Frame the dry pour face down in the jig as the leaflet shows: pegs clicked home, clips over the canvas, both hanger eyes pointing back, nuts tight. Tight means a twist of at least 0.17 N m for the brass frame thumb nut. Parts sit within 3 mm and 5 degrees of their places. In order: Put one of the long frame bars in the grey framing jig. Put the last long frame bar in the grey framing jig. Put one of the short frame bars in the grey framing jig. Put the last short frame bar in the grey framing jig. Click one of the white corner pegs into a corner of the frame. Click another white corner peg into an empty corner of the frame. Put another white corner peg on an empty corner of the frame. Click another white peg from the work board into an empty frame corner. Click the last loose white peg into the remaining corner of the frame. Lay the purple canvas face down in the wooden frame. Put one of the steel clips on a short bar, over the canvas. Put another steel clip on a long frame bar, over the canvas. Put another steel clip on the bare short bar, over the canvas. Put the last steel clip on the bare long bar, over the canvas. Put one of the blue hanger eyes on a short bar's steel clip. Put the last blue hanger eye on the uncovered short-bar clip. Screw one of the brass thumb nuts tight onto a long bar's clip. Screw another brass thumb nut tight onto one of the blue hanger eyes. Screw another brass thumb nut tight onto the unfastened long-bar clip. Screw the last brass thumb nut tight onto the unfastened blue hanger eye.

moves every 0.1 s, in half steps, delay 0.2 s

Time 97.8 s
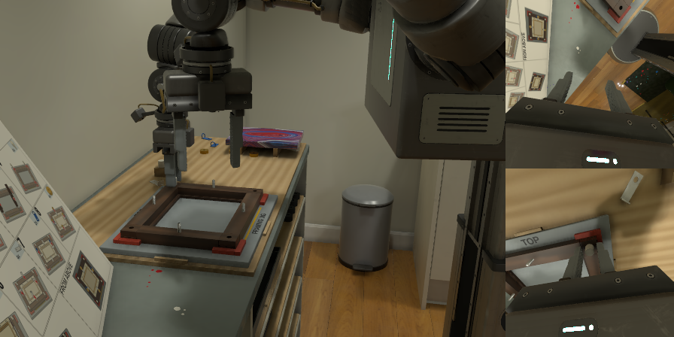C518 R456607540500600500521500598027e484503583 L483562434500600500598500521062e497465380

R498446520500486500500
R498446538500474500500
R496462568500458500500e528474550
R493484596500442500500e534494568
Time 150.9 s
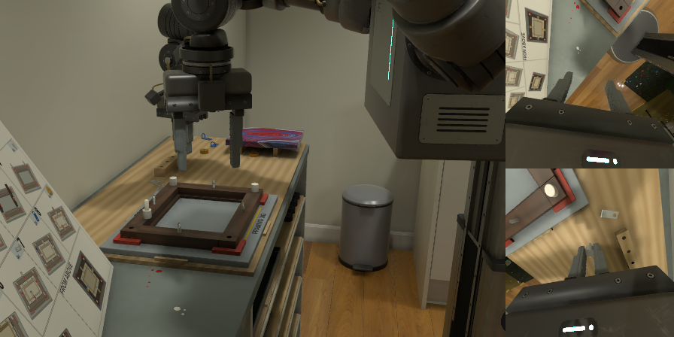C518 R460598564500600501413499549015e495503606 L483562434500600500598500521062e497465380

R539504376498530500500e457504416
R539502378500530500500e459484402
R539502380500530498500e463486394
R539502378500530498500
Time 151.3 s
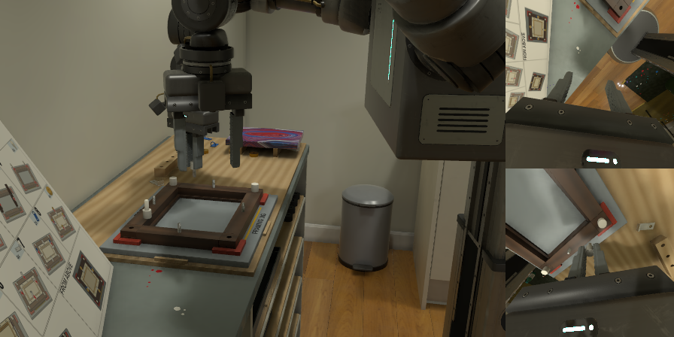C518 R468598538499600500425500566015e487505591 L483562434500600500598500521062e497465380

R539502376498528500500
R537504380500528500500
R537502380500530500500e487500382
R539502378500530500500e497486374
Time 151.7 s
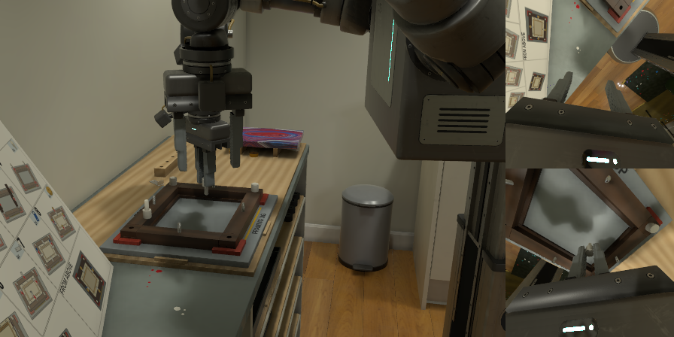C518 R476599513500600500440500580015e480504568 L483562434500600500598500521062e497465380

R537502380498528502500e505494378
R537502392498524500500e509504396
R529500412500520500500e511510416
R520500438500516500500
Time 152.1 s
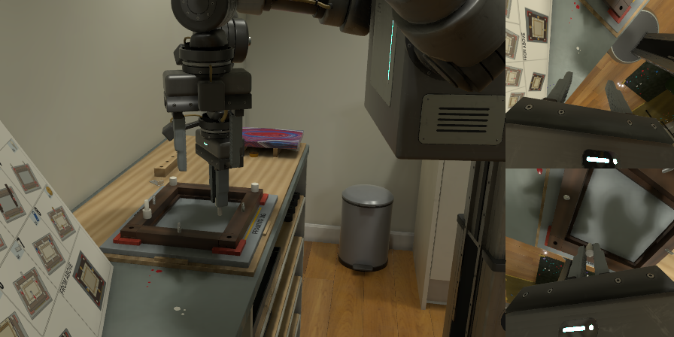C518 R485599486500600500460500591015e480504538 L483562434500600500598500521062e497465380

R512502462498510500500
R506500482
hold
hold
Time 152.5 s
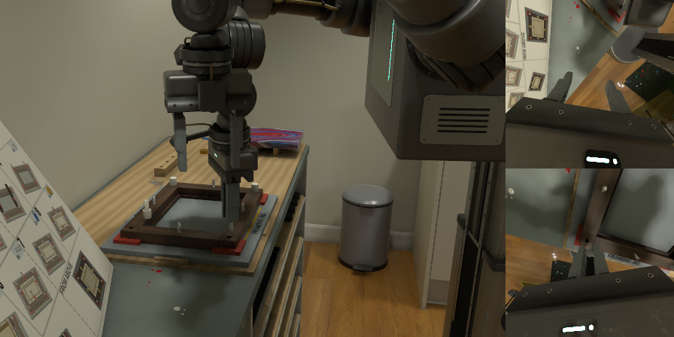C518 R489600475500600500468500595015e481506530 L483562434500600500598500521062e497465380

hold
hold
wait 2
R498504502
R494508502
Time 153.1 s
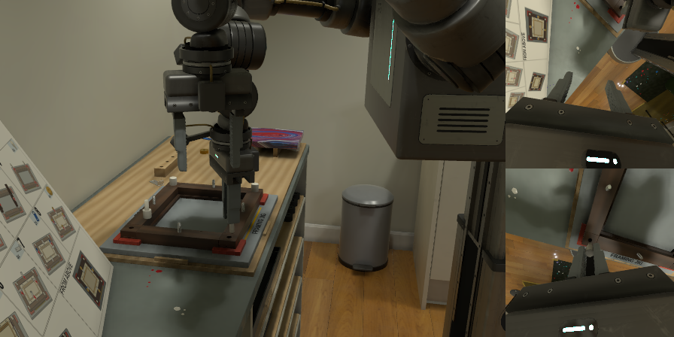C518 R489599474500600500469500595015e481506529 L483562434500600500598500521062e497465380

R494514500
R496516500
R498516500502500500500
R500514500
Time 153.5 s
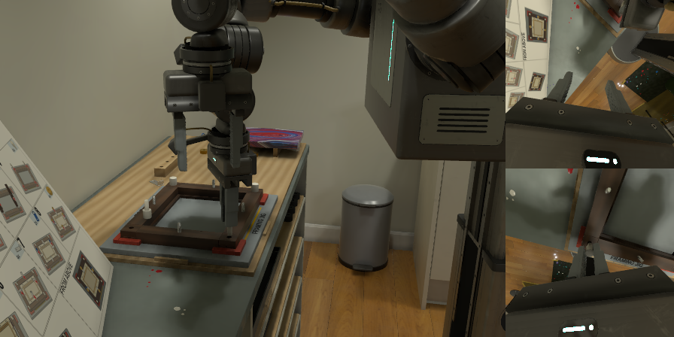C518 R488602474500600500469500595015e481507529 L483562434500600500598500521062e497465380

hold
hold
hold
R500506500
R500512500
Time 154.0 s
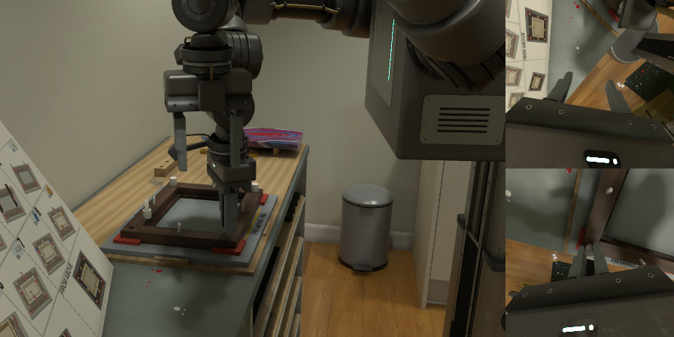C518 R488604474500600500469500595015e481509528 L483562434500600500598500521062e497465380

R500518500
R500522500
R500522500
R500524500
